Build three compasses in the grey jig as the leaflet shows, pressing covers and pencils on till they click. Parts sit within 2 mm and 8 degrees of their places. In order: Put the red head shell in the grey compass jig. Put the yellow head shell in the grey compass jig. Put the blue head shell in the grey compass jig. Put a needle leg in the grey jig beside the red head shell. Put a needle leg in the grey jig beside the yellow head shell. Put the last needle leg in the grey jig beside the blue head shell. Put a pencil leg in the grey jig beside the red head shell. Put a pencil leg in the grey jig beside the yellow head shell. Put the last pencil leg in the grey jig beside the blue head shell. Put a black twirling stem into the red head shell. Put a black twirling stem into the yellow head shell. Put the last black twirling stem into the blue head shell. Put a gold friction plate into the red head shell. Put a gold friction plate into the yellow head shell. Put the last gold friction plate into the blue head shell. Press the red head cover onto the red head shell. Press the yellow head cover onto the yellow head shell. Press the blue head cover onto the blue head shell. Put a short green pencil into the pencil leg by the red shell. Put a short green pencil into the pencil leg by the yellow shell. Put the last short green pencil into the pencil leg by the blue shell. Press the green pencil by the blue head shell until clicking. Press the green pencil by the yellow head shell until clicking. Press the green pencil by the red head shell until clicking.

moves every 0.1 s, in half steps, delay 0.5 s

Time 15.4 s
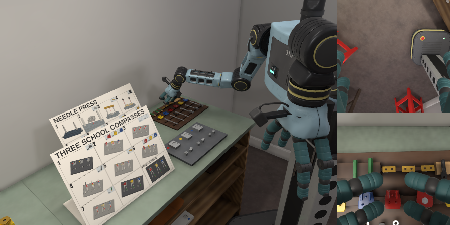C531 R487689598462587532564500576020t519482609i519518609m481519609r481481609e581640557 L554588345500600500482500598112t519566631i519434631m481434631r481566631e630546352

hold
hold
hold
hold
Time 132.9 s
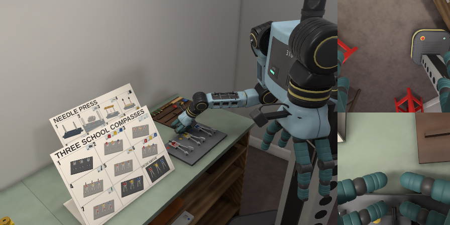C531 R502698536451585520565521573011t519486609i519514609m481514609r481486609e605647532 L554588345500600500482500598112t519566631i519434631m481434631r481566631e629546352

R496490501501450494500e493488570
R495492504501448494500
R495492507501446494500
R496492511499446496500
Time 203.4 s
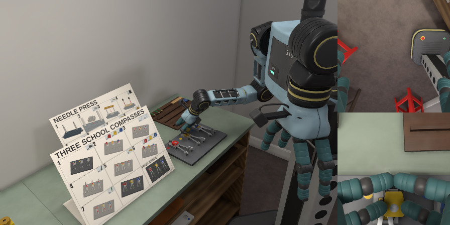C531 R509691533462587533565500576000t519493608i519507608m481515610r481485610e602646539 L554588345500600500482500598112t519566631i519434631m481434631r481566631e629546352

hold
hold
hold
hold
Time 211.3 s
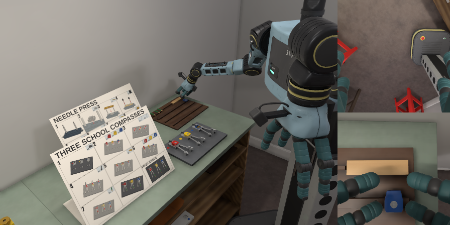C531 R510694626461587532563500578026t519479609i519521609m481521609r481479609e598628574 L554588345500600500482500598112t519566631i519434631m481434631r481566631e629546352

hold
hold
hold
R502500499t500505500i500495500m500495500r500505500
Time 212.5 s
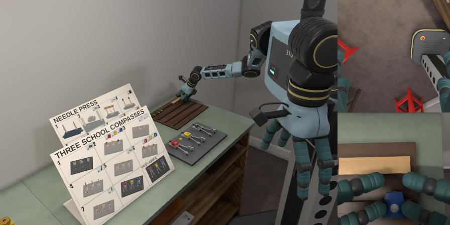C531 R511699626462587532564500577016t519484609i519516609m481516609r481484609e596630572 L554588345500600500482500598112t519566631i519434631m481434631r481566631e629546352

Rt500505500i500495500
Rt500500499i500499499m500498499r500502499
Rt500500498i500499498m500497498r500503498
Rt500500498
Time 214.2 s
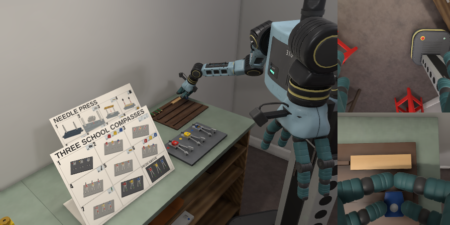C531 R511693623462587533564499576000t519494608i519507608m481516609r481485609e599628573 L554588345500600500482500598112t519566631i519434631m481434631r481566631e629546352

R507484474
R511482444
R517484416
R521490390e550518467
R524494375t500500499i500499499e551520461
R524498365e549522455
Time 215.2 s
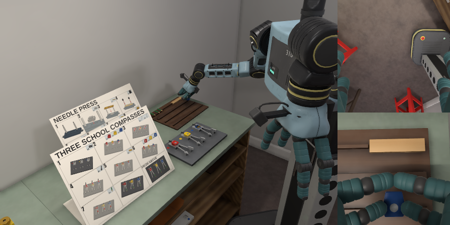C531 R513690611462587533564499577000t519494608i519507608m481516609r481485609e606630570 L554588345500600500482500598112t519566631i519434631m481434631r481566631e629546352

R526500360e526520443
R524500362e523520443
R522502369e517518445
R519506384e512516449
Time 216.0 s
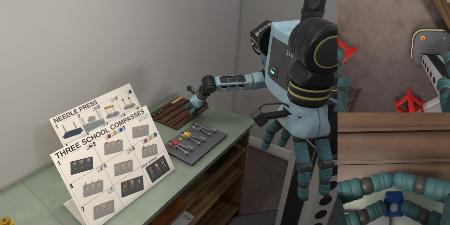C531 R521690567462586533564499576000t519493609i519506608m481516609r481485609e618637553 L555588345500600500482500598112t519566631i519434631m481434631r481566631e629546352

R504512489
hold
hold
hold
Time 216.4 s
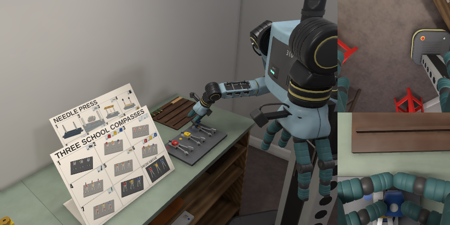C531 R523691550462586533565499576000t519493609i519506608m481516609r481485609e619639546 L555588345500600500482500598112t519566631i519434631m481434631r481566631e629546352

hold
hold
hold
hold
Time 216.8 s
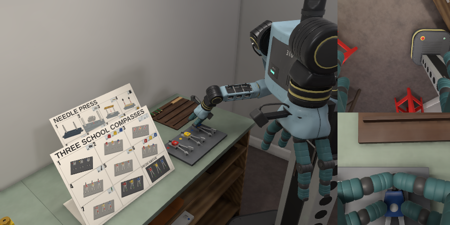C531 R524693547462586533565500576000t519493609i519506608m481516609r481485609e620640544 L555588345500600500482500598112t519566631i519434631m481434631r481566631e629546352

R501500504
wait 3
R501502502
R503504500
R503506500
R502506499
R500508500
R498510501
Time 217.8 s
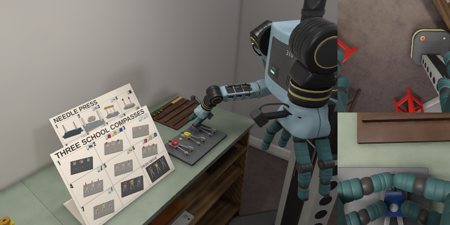C531 R524693547462586532565500576000t519493609i519506608m481516609r481485609e620640544 L555588345500600500482500598112t519566631i519434631m481434631r481566631e629546352

R500514503
R501516504
R501522504
R501526504r500504499
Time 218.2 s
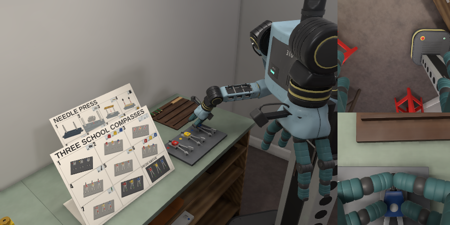C531 R524694547462586532565500576000t519493609i519506608m481516609r481485609e620640544 L555588345500600500482500598112t519566631i519434631m481434631r481566631e629546352

R498526504
R498526504
hold
R501522504m500495501
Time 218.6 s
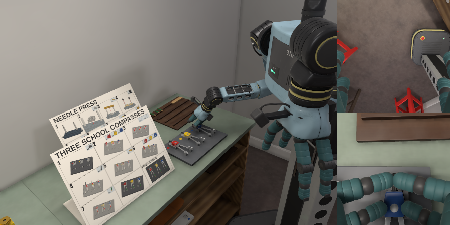C531 R524695547461586532564500576000t519493609i519506608m481516609r481485609e620640543 L555588345500600500482500598112t519566631i519434631m481434631r481566631e629546352

R501516504
R503506503e504498505
R503500503
R501494502
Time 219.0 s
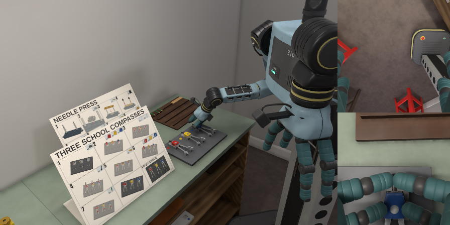C531 R524696547462587532564500577000t519493609i519506608m481516607r481485607e619640543 L555588344500600500482500598112t519566631i519434631m481434631r481566631e629545352

R501494502501500502500t500498500i500502500m500498500r500502500
Rt500491501i500509501m500502500r500498500
Rt500487501i500513501m500505500r500495500
Rt500489500i500512501
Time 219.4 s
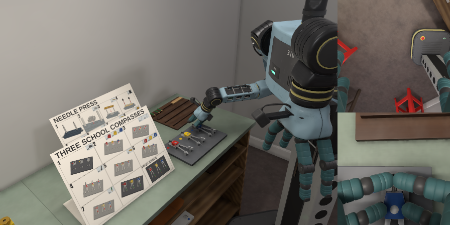C531 R524696547462587531564500577000t519493609i519506608m481516607r481485607e619640543 L555588345500600500482500598112t519566631i519434631m481434631r481566631e629546352

hold
hold
hold
hold
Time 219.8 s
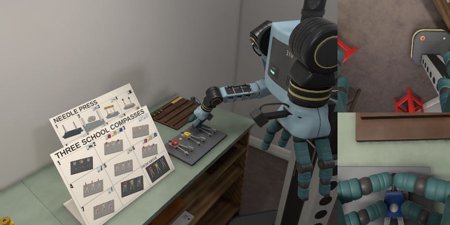C531 R524695547462587532564500576002t519491609i519509608m481516609r481484609e620640544 L555588345500600500482500598112t519566631i519434631m481434631r481566631e629546352

hold
hold
R501488502
R501476502
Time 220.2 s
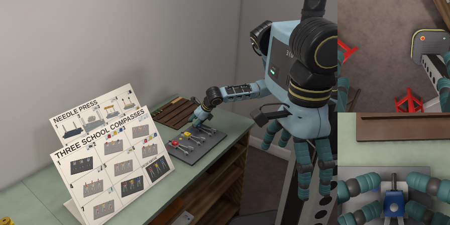C531 R524695547462587532564500576025t519480609i519520610m481520609r481480609e620640544 L555588345500600500482500598112t519566631i519434631m481434631r481566631e629546352

R495454507
R483440514
R454442532e454512519
R428458548e429518527
R412476559
R408486562
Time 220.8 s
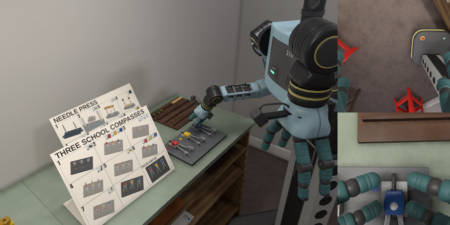C531 R524692547462587532564500577025t519480609i519521610m481521609r481480609e620640544 L555588345500600500482500598112t519566631i519434631m481434631r481566631e629546352

R417492557
R433496547
R451498535
R468498524
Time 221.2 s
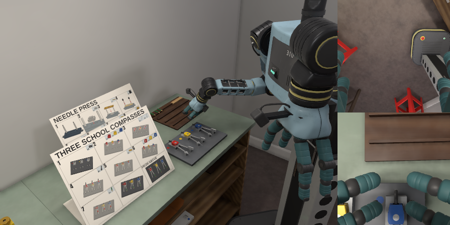C531 R517684552462587532564500577025t519480609i519521610m481521609r481480609e615641546 L555588345500600500482500598112t519566631i519434631m481434631r481566631e629546352

R483498514
hold
R498500504
hold
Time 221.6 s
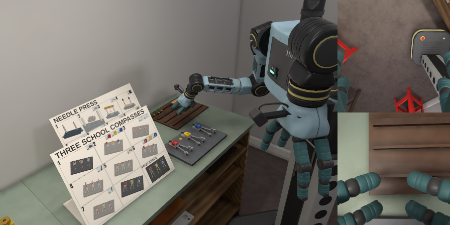C531 R504683561462587532564500576025t519480609i519521610m481521609r481480609e601644549 L554588345500600500482500598112t519566631i519434631m481434631r481566631e629546352

hold
hold
Rt500498503i500502502m500502502r500498502
Rt500489513i500511513m500511513r500489513
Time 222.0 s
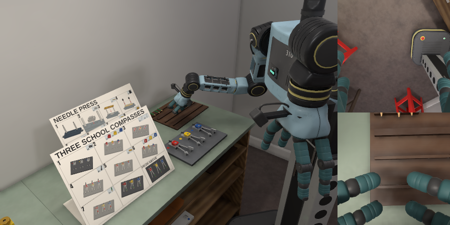C531 R500683563462587532564500576025t519480609i519521610m481521609r481480609e597644550 L554588345500600500482500598112t519566631i519434631m481434631r481566631e629546352

Rt500474521i500528521m500528521r500472521
Rt500464519i500538519m500538519r500461519
Rt500466509i500534510m500534510r500466510
Ri500522503m500522503r500478503
Ri500511500m500511500
Rr500496500
hold
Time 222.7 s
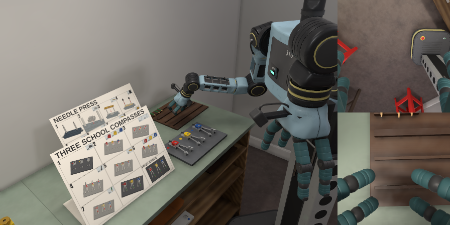C531 R500683563462587532564500576046t519468622i519531621m481531621r481470621e597644550 L554588345500600500482500598112t519566631i519434631m481434631r481566631e629546352

R501500502t500512500i500488500m500488500r500511500
R498500504m500488500
R495500507t500511499i500490499m500489499r500511499
R489500509t500511500i500491499m500490499r500510499
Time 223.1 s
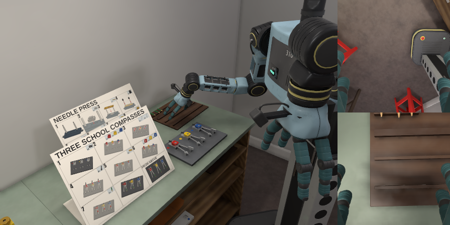C531 R500683563462587532564500576112t519435631i519565632m481565631r481436631e597644550 L554588345500600500482500598112t519566631i519434631m481434631r481566631e629546352

R483500514501500502500t500512500i500490499m500489499r500510499
R477500516t500513500i500489500m500488500r500512500e478496511
R471500521t500512500i500488500m500488500r500512500
R466500525501500502500t500512500i500488500m500487500r500513500
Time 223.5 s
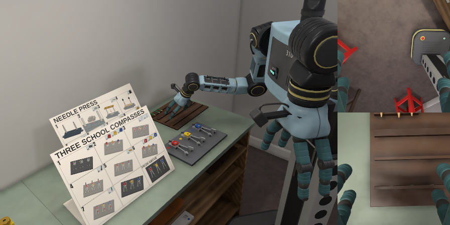C531 R500683563462587532564500576095t519445631i519556632m481556632r481444632e597644550 L554588345500600500482500598112t519566631i519434631m481434631r481566631e629546352

R460502527t500512500i500488500m500488500r500512500
R457502530501500502500t500512500i500488500m500488500r500512500
R454502532503500503500t500512500i500488500m500488500r500512500
R453500534t500512500i500488500m500488500r500512500
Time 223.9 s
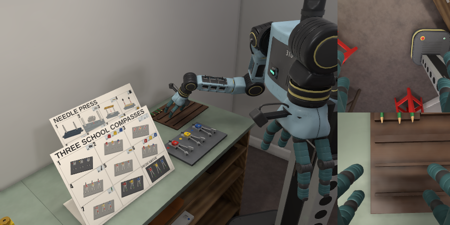C531 R497683565462586533564500576070t519459631i519546631m481544631r481455631e595644551 L554588345500600500482500598112t519566631i519434631m481434631r481566631e629546352

R453500534t500511500i500488500m500488500r500512500
R453500534501500504500t500505500i500487500m500489500r500512500
R451502532t500503500i500494500m500495500r500505500
R453502534503500503500i500494500m500495500r500505500
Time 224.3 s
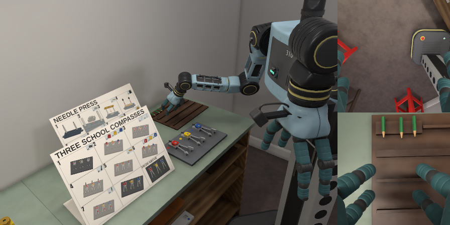C531 R490684569461586533565500576042t519473631i519532631m481531631r481469631e589643552 L554588345500600500482500598112t519566631i519434631m481434631r481566631e629546352

R453502534t500507498i500492497m500492497r500508497
R453502534503500503500t500501500i500498500m500499500r500501500
R453504531m500500501r500500501
R454504529i500502501m500502501r500498501e457480507
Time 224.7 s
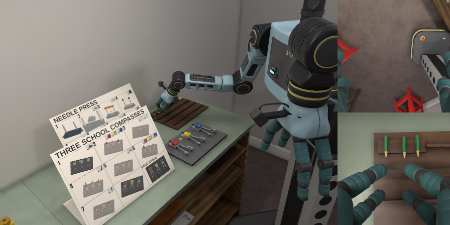C531 R482684575460585534565500576017t519485631i519518631m481517631r481483631e581642553 L554588345500600500482500598112t519566631i519434631m481434631r481566631e630546352

R459506528503498503500
R460508527
R465510523
R471510521
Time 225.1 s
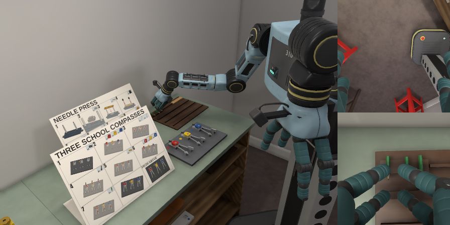C531 R474685580459585535565500576009t519488631i519513630m481513630r481487630e574640553 L554588345500600500482500598112t519566631i519434631m481434631r481566631e630546352

R475510517501500502500
R480512516
R485512513
R488512510500500503500
